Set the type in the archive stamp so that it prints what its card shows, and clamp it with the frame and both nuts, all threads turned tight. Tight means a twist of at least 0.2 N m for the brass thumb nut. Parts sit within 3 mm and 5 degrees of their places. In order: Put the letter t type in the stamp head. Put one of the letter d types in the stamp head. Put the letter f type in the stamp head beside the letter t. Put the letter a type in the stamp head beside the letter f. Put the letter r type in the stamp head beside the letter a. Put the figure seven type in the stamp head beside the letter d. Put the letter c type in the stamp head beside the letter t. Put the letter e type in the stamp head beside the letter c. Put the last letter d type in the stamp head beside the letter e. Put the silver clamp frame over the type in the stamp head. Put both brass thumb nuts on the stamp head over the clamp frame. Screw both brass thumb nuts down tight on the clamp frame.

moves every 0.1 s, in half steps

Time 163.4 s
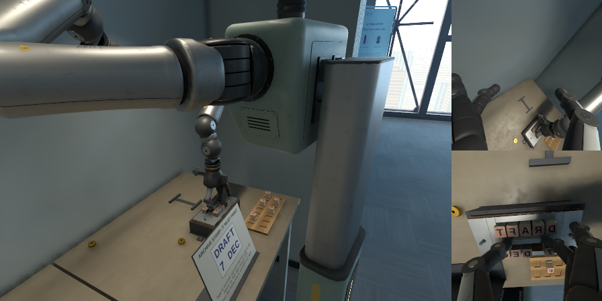C522 R485635463501600500545499589052t500464645i523579644m500534646r477580644e505516517 L416515449486554583588468536093t500558646i523397629m500448647r477397629e428503320

R501448498500510500500t500497500i500514492m500503500r500514492 L465588483485460441500t500493499m500511500
R498434496500522500500i500513492r500513491 L466588485485456441500t500492500m500511500
R491436488500546500500i500509494r500511492e499462502 L468588486483450442500t500492500m500511500
R483444480502570501500i500508494r500508494 L468592486481446443500t500491500m500512500e480510530
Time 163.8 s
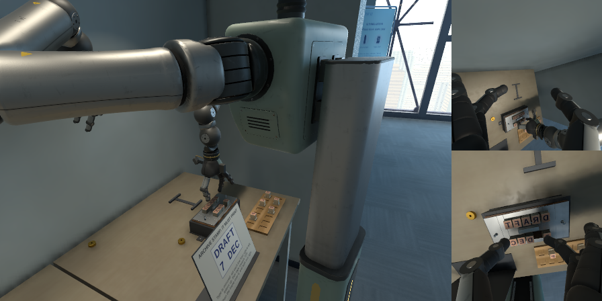C522 R484623462501600500561500579057t500462645i523596635m500537646r477598633e505509519 L408535445488569571550442564072t500550645i523397629m500461647r477397629e426507324

R479458474502582501500i500507495r500505496 L468590486481444446500t500491500m500511500
R478468473502586501500 L468590486481440448500t500491500m500505500
R473476469502586501500 L471590485482438451500t500491500m500504500
R468482466500584500500 L472588487481438456500t500491500
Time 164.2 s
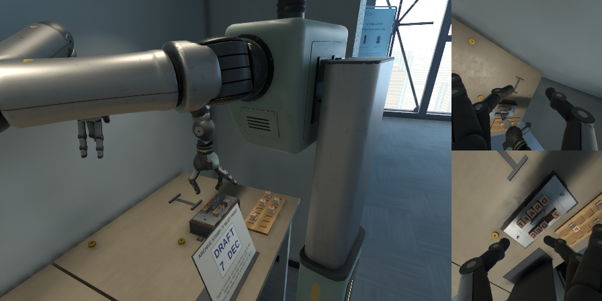C522 R479616456500600500596500529058t500462645i523602629m500537646r477602630e503509516 L400556441491582556493443582053t500541645i523397629m500470647r477397629e422510330

R459490454500584500500 L472592487480434457500t500490500
R451500445502580501500 L471594488479432459500t500496499m500507498
R444518438502564501500 L471592488479432464500t500487497i500503502m500521493r500503502e479514554
R443538437502544501500 L474592488479432469500t500497500i500501500m500499500r500501500e481502551
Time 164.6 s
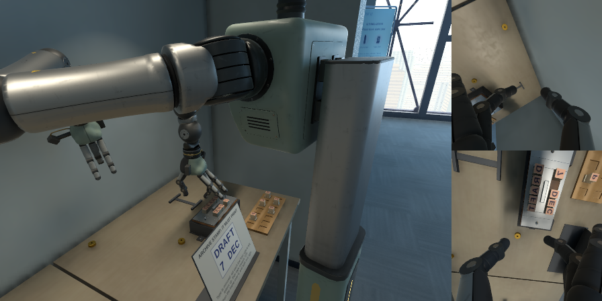C522 R468616445500600500596500473058t500462645i523602629m500537646r477602630e496515505 L394577438494592539439466572035t500532645i523398630m500480645r477398630e418514340

R449558441500526500500 L473592489478430473500t500498500i500499499r500499499e481504558
R459572451499512502500 L473592489478430476500t500501501e484518561
R470584467 L476592492479434481500e487516560
R480590477e503572450 L477596490479436484500e486518565
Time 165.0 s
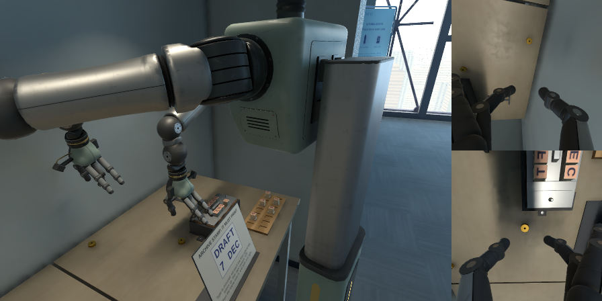C522 R458632434501600500592499461058t500461645i523602629m500537646r477602630e492526490 L387598435497598521407490534039t500530645i523397629m500473646r477397629e414517353

R490582487e511568463 L476592489481440488500e490528566
R498564493e512556474 L477592490482444491500
R501542498e512542487 L478594489483450492500
R503522500e509528494 L478598489485456496500
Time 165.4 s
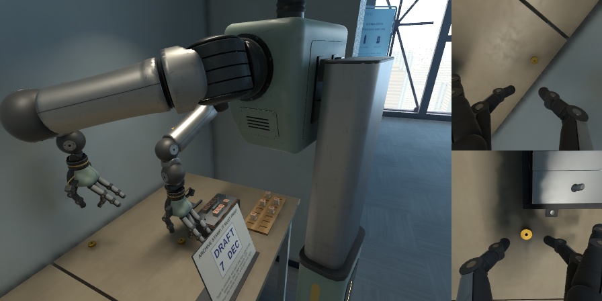C522 R456646432501600500592500461058t500461645i523602629m500537646r477602630e494539484 L382619432500600506400500493040t500530645i523397629m500472646r477397629e414524366

R502506501e504512498 L479594491490468500500
L482594491493478500500
L486586492
L492576494
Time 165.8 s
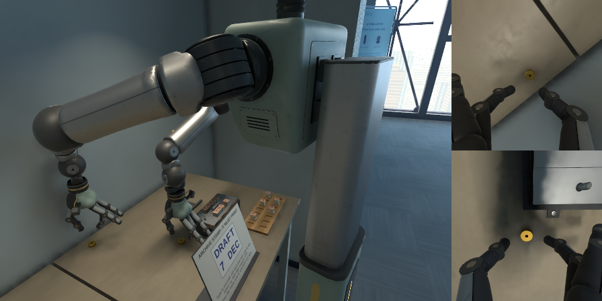C522 R456647432500600500592500461058t500461645i523602629m500537646r477602630e495540484 L377640430501600500403501475040t500530645i523397629m500472646r477397629e417534378

L495548496
R504498501 L501524498
L503508500
hold
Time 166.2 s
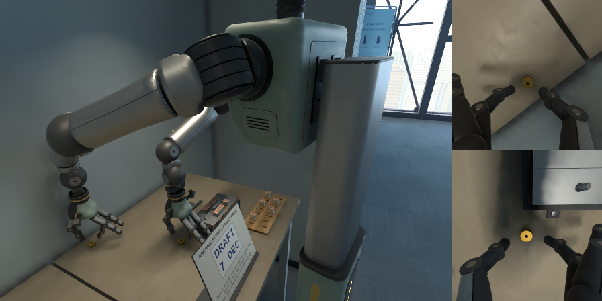C522 R456647432500600500592500461058t500461645i523602629m500537646r477602630e495540484 L376648429500600500403500476040t500530645i523397629m500472646r477397629e418538381

hold
hold
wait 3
L506494499
hold
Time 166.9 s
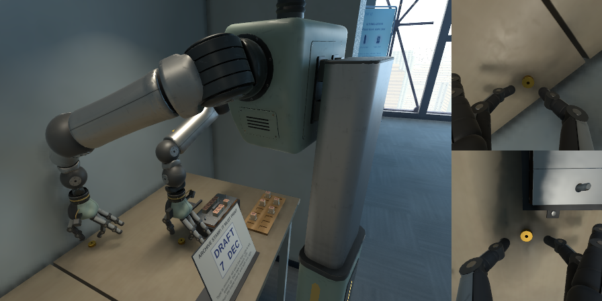C522 R456647432500600500592500461058t500461645i523602629m500537646r477602630e495540484 L376647429500600500403500476040t500530645i523397629m500472646r477397629e418538381

L506496499
hold
hold
R502500501t500501500 L501494496
R502504501t500504500m500496500 L500494490
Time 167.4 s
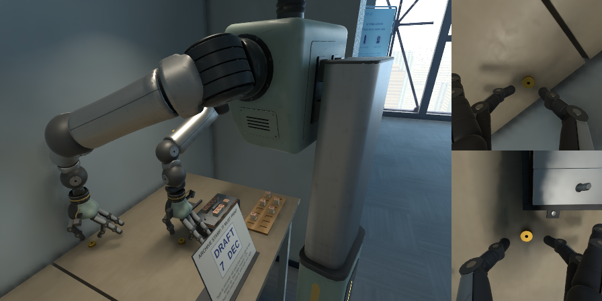C522 R456648433500600500592500461058t500462645i523602629m500537646r477602630e495540484 L376647429500600500403500476040t500530645i523397629m500472646r477397629e418538380

R502506501t500505500m500495500 L500496490
R503506500t500505500 L502502494
R503508500t500505500m500495500 L501508498
R503510500t500505500m500495500 L503512500
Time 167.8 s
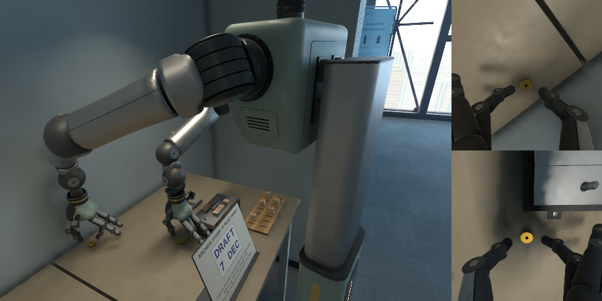C522 R456649433500600500592500461048t500466645i523602629m500532646r477602630e495541483 L376648428500600500403500476040t500530645i523397629m500472646r477397629e418538380

R503510500t500502500m500497500 L503512500
R503510500t500507499i500497502m500489498r500498501 L506514499
R503508500t500501500i500500499m500499500r500500499 L506512499
R502508501t500506499i500499501m500492498r500499501e506514495 L504510501
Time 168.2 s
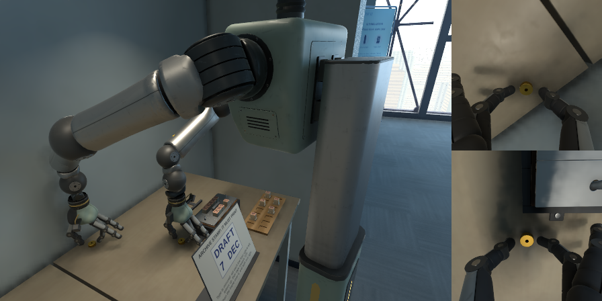C522 R456652433500600500592500461035t500471644i523600631m500524646r477600631e495543482 L376652428500600500403500476040t500530645i523397629m500472646r477397629e419540382

R502510501t500499500i500502498m500504501r500502498e509520494 L502506501
R503510500e508518493 L503504500
R503508500t500498501i500501499 L506502499
R503506500r500504497 L504500498
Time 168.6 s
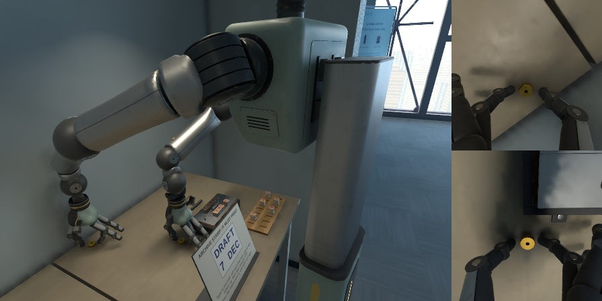C522 R456654433500600500592500461037t500472644i523602629m500526646r477600632e497546482 L376653428500600500403500476040t500530645i523397629m500472646r477397629e420541383

Rr500504496 L503500500
Rt500498501m500502501r500503497
hold
Rt500497501m500503501
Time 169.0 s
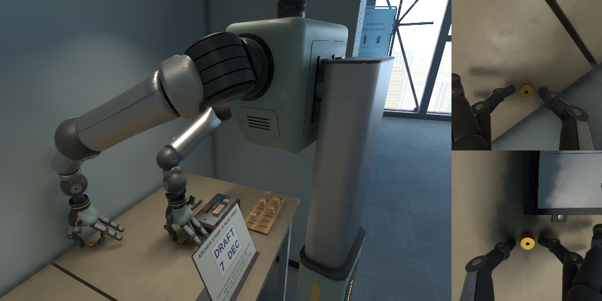C522 R456654433500600500592500461037t500472644i523603629m500527646r477602629e497546482 L376654428500600500403500476040t500530645i523397629m500472646r477397629e420541384

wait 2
Rt500496501 L503500500
Rm500504501 L503502500
hold
Rt500495502m500504502
hold
Rm500505502
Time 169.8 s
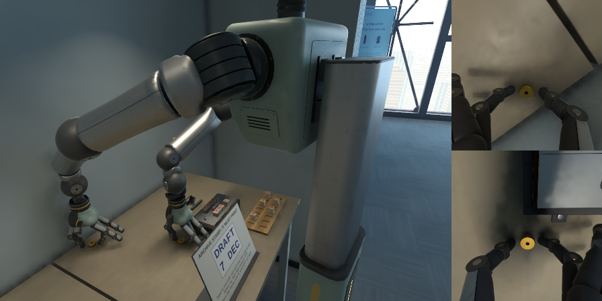C522 R456654433500600500592500461038t500471645i523603629m500527647r477602629e497546482 L376654428500600500403500476040t500530645i523397629m500472646r477397629e420541384

hold
Rt500494501
Rm500506501
L503498500
Rt500494501m500507501
R504502501
R504498501
hold
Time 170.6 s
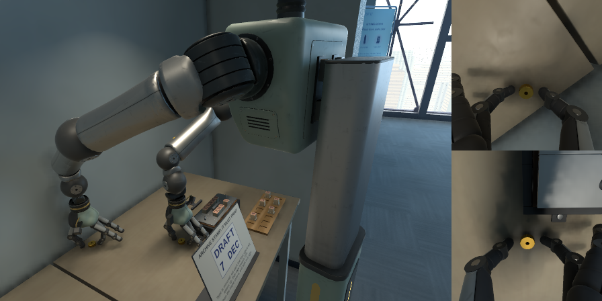C522 R456654433500600500592500461045t500468645i523603629m500531647r477602629e497546482 L376654428500600500403500476040t500530645i523397629m500472646r477397629e420541384

Rt500499500m500501500
Rt500508499i500498502m500489498r500498502
Rt500514496i500495504m500480494r500494505
Rt500514496i500494505m500481494r500494505 Lt500498500m500501500
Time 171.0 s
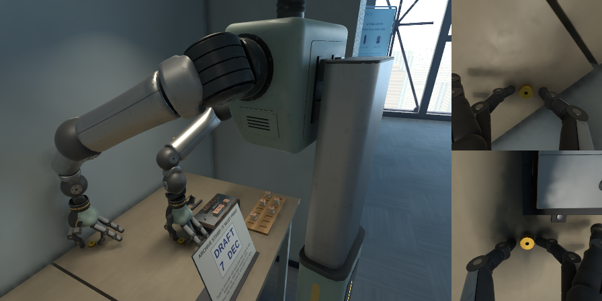C522 R456654433500600500592500461025t500475644i523599631m500518644r477599632e497546482 L376654428500600500403500476040t500530645i523397629m500472646r477397629e420541384

Rt500513497i500494505m500486496r500494505 L503496500t500495500m500505500
Rt500510498i500494505m500489498r500494505 L503494500t500492500m500508500
Ri500493505m500489497r500493505 L503494500t500489500m500511500
Rt500510497i500493504m500486495r500493505 Lt500499500m500502500
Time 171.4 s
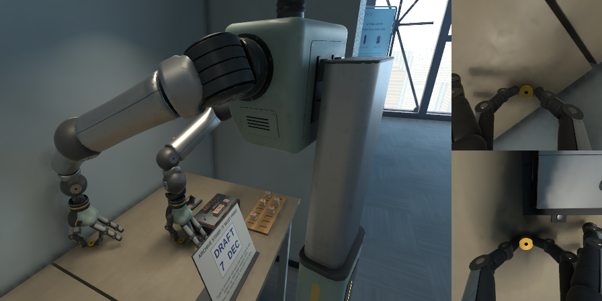C522 R456654433500600500592500461020t500479644i523593637m500517644r477593637e497546482 L376654428500600500403500476026t500523645i523397629m500479647r477397629e420541384

Ri500493504m500485495r500493504 Lt500494498i500503502m500508497r500503502
Rt500510497i500493504r500494504 Lt500491497i500506505m500514495r500506505
Ri500493504r500495503 Lt500493498i500506505m500510497r500506505
R503496502i500493504r500495502 L503494500t500493498i500506505r500506505
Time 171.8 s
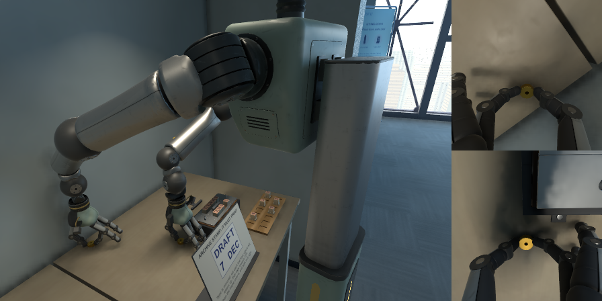C522 R456654433500600500592500461020t500479644i523583642m500517645r477585642e497546482 L376654428500600500403500476020t500520644i523403634m500483646r477403634e420541384

R503484502i500494503m500485494r500498501 L503484500i500506505r500506505
R503466500i500495502r500497501 L506468499t500493498i500507505m500510497r500507505
R504438501500498500500r500496502 L517448500i500507504r500507504
R505414504500496500500 L532436504t500492498i500507504m500511497r500507504
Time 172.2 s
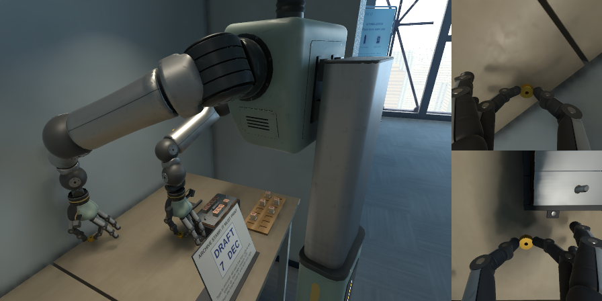C522 R456644433500600500592500462020t500479644i523578645m500517645r477580644e496542485 L377646428500600500403500476020t500520644i523411640m500483646r477411640e418538379

R508400509500490500500 L552436507i500507504m500511496r500507504
R514394515500482500500e484422538 L567442511500502500500t500491497i500507504m500513495r500507504
R519394522500470500500e481398536 L579450512500504500500t500490497i500507504m500515495r500507504
R525398529501462498500e488390536 L588460514t500492497m500510496
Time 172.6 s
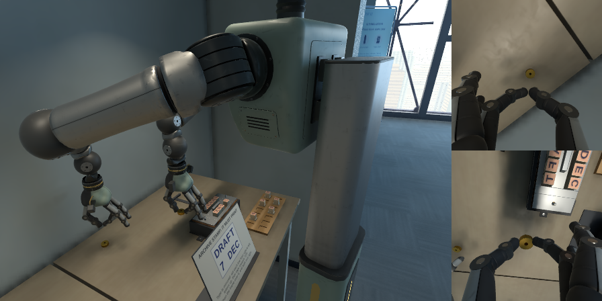C522 R459622436499600500598501478020t500479644i523577645m500517645r477579645e493526494 L392635431499600500403499477000t500512642i523419644m500496641r477419644e416533368

R532404537501450498500e498386539 L593468513498504499500t500504503i500479486m500491505r500479486
R533416540501448498500e508400539 L583476513t500505503m500490505e498492496
R520456523498468499500 L547486508e496490505
Lt500502501
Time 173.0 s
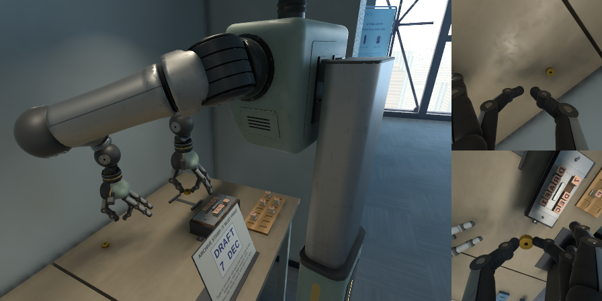C522 R464608442499600500600501507020t500479644i523577645m500517645r477579645e494507501 L405630433499600500402499479011t500515645i523399630m500487646r477399630e416531366

R501500498
hold
L503498500
hold
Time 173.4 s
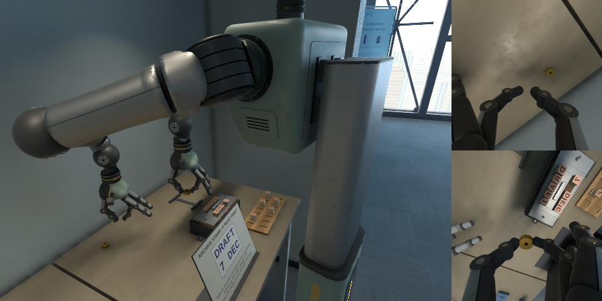C522 R463608442500600500600500507020t500479644i523577645m500517645r477579645e494507501 L405631432500600500402500479011t500515645i523398630m500487646r477398630e416531366

hold
R518498519500490500500 L496494499500482500500t500504500m500496500
R534500538500476500500 L486490495500464500500t500507500m500492500
R545504557500452500500 L482490494500454500500t500510500m500489500e497488500
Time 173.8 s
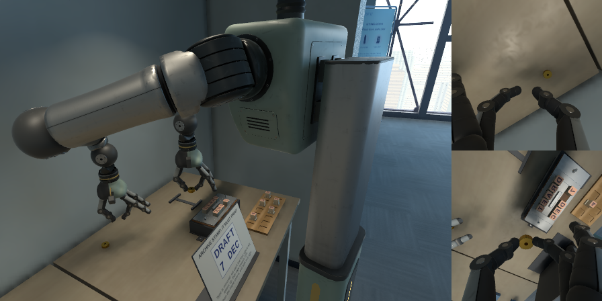C522 R468608447500600500598500519020t500479644i523577645m500517645r477579645e496506505 L403630432500600500407500462020t500520645i523398630m500482646r477398630e416531366

R553508565500426500500 L480492493500450500500t500511500m500489500e496486502
R553510563499412502500m500484493r500499500 L479496491500446500500e499496502
R549512555498408499500 L479502491500444500500e502506501
R546512552500406500500 L477508490500440500500e503510502
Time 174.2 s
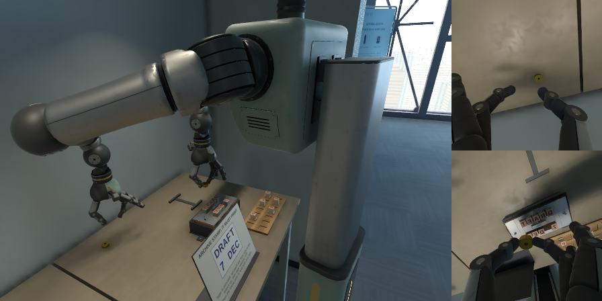C522 R478611460500600500566500575020t500479644i523577645m500516644r477578645e503502516 L398630430500600500430500428038t500529645i523398630m500473646r477398630e415530365

R543514550500406500500 L477512490500440500500
R539516547500408500500 L476518492502442501500t500501500
R539518547500408500500 L478522493502444501500
R543524550498406499500 L478530493500444500500
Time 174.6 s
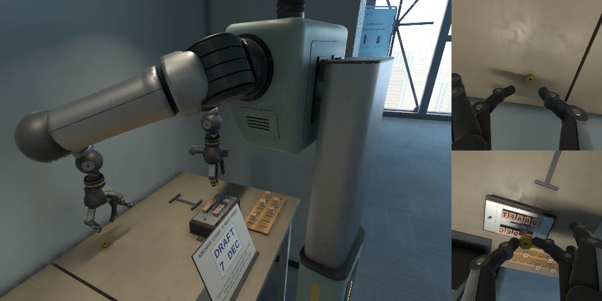C522 R485614470500600500511500599020t500479644i523577645m500516644r477578645e510498523 L393634429500600500463500407039t500529645i523398630m500472646r477398630e416533365

R543528550498410499500e540514540 L479534494499446502500
R541538549500428500500e541526541 L486536495499460502500
R539544542500450500500e531530529 L492536497500480500500
R528540529500472500500 L498532499502490501500e505514514
